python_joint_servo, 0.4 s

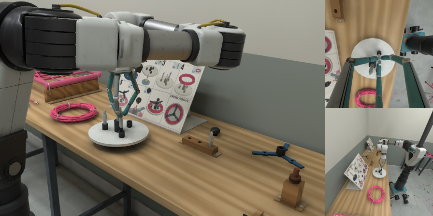R joints 87 39 -84 114 -94 94 114, 418 -72 127, 0 0 -100, -77 64 0, 12, tips 0 -10 199, 12 7 199, -12 7 199. Torso joints 339. Camera -394 -665 522, 83 44 -35, 48 -88 2
arm.servo_j([1.517, 0.682, -1.471, 1.985, -1.632, 1.637, 1.986])
arm.gripper.move(0.012)
arm.move_thumb(0.000, -0.010, 0.199)
arm.move_index(0.012, 0.007, 0.199)
arm.move_middle(-0.012, 0.007, 0.199)
torso.move(0.339)

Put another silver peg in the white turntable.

arm.servo_j([1.490, 0.702, -1.471, 1.960, -1.620, 1.615, 1.942])
arm.gripper.move(0.000)
arm.move_thumb(0.000, 0.000, 0.196)
arm.move_index(-0.003, -0.002, 0.193)
arm.move_middle(0.004, -0.001, 0.193)
